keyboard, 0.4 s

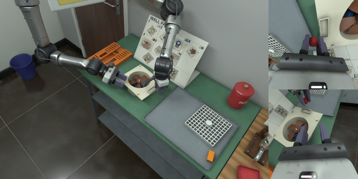R -59 814 723, 89 38 -27, -29 0 -96, 38. L 142 845 698, 0 100 0, -29 0 96, 25. Base. Camera 958, 0 77 63, 100 0 0

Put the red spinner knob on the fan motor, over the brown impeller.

L> x6 B -95 -41 -0.1
